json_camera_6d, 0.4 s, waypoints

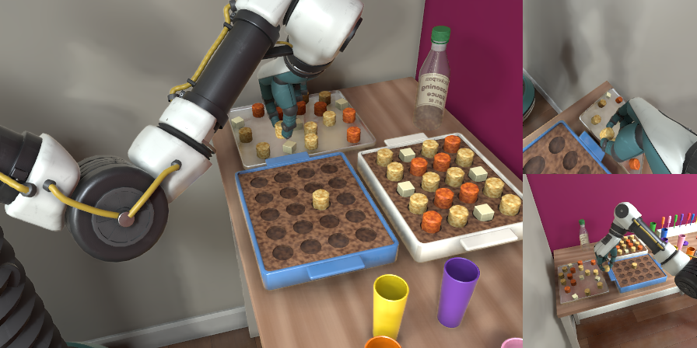R 31 -75 746, 8 78 61, -44 -53 73, 8, tips 15 31 124, 15 64 125, 7 45 64, -10 41 57, -22 41 51. Base. Camera 487, -8 -78 -61
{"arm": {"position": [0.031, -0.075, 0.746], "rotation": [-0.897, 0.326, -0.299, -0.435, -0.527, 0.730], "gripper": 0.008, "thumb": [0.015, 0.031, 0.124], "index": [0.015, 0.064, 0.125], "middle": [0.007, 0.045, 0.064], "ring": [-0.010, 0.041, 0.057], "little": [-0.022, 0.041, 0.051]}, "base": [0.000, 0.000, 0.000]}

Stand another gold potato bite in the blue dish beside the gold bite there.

{"arm": {"position": [0.040, -0.021, 0.673], "rotation": [-0.881, 0.340, -0.328, -0.467, -0.519, 0.716], "gripper": 0.000, "thumb": [0.017, 0.041, 0.121], "index": [0.017, 0.054, 0.122], "middle": [0.007, 0.045, 0.063], "ring": [-0.010, 0.042, 0.057], "little": [-0.021, 0.041, 0.050]}, "base": [0.000, 0.000, 0.000]}
